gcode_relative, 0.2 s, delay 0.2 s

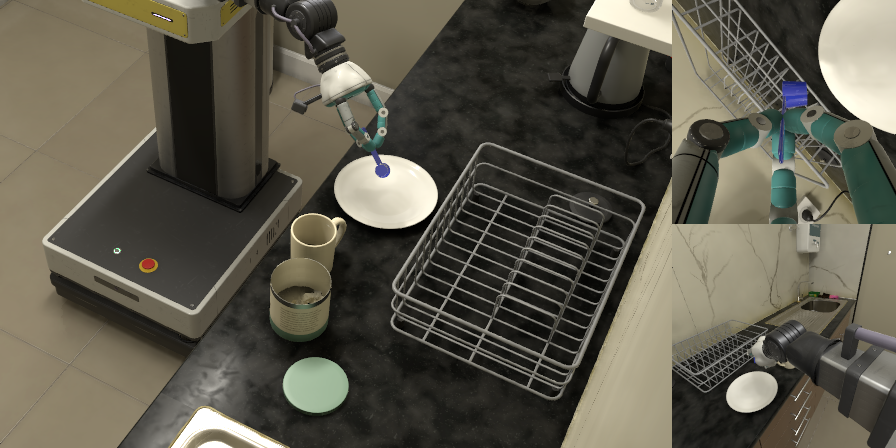R 265 645 166, 32 71 -63, -91 4 -42, 1, tips 0 -9 146, 8 3 146, -7 4 145. Camera 1471 1120 1344, -62 -27 -73, -46 88 6

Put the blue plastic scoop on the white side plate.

G91 G1 X-14.6 Y4.6 Z5.5 A-5.6 B-11.0 C6.3 S0.0
